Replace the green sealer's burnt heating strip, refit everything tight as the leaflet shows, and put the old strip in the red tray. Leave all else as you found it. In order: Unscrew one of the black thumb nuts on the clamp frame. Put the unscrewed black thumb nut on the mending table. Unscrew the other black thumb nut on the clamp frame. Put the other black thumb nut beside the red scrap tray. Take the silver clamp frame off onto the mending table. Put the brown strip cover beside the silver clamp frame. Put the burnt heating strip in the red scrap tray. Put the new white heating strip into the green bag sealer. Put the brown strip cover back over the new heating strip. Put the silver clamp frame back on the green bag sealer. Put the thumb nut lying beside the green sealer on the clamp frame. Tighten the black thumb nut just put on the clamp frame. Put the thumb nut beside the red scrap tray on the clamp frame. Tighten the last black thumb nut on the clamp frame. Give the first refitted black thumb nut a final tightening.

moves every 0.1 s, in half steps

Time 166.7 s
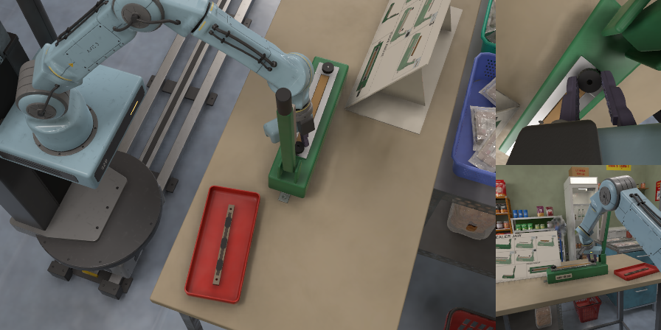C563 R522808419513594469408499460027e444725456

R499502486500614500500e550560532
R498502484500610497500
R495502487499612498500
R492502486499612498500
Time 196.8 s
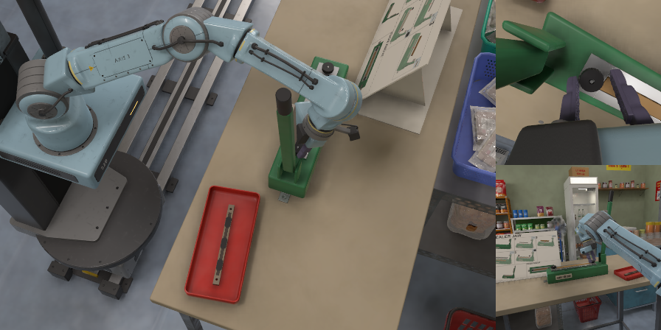C563 R520808414467594489467499595037e463751455

R503464508502494499500
R509472521502486496500
R518484542502472493500
R527494563505458491500
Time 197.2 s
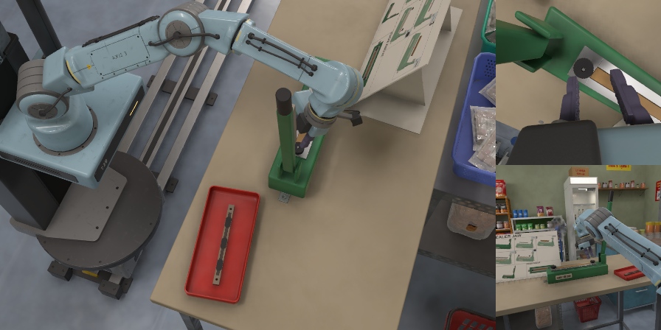C563 R522801419471595487457499590037e461747458

R533498581509444488500
R538498597510434487500
R541498608513430487500
R542498609514428489500
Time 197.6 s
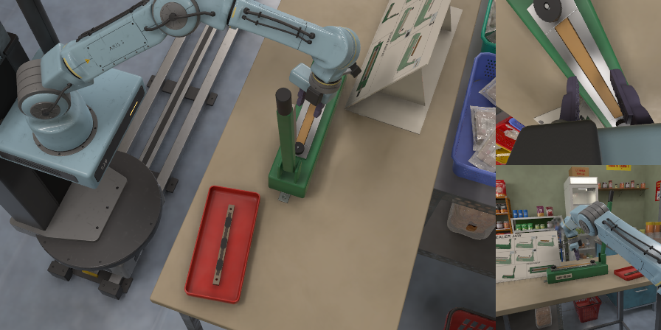C563 R530801440487598485420499560037e458743467

R541498608515428490500
R541496610517428492500
R538498600516434495500
R532498589516442498500
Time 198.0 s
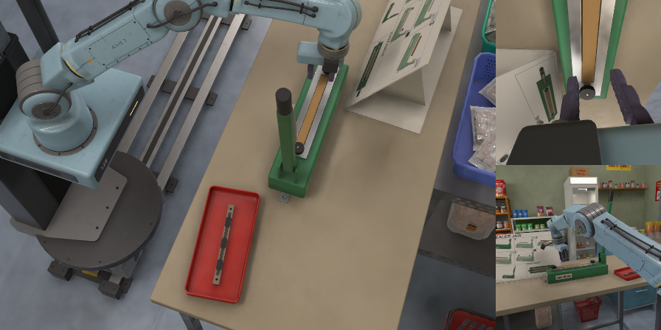C563 R538801460498600492401500516037e458745471

R523500568513456500500
R517500548510468500500
R510500525506482501500
R503500508502494499500
